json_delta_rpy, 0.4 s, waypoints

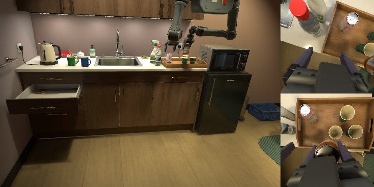R 366 -60 1127, 36 3 -93, 7 -100 0, 67. L 379 133 1101, 37 0 -93, -1 -100 0, 94. Base. Camera -1397 1094 1431, 86 -32 -39, -33 -94 4

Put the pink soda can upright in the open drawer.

{"right": {"position": {"x": -20.5, "y": -86.0, "z": 46.2}, "rotation": {"roll": 0.0, "pitch": -0.5, "yaw": 3.1}, "grip": 0.67}, "left": {"position": {"x": 113.5, "y": -88.2, "z": -33.4}, "rotation": {"roll": -0.4, "pitch": -9.9, "yaw": -4.0}}, "base": {"forward": 0.0, "left": 0.2, "turn_left": 0.0}}
